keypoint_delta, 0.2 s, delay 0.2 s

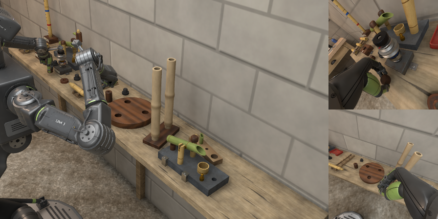R -224 662 1219, -29 91 31, 75 1 66, 0, tips 15 42 124, 24 50 125, 6 51 125, -10 41 60, -22 40 55. L -648 935 1897, 0 100 0, 18 0 -98, 24, tips 15 -25 124, 24 -64 125, 6 -64 125, -10 -41 58, -21 -40 52. Base. Camera 971, 2 53 85, 100 -4 0

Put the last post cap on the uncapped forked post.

R500500500t501503499i500499500m500499499r500500500l500500500 L531464425499500513502501484t501485496i499507498m500507497r500499499l500500500 B500500500
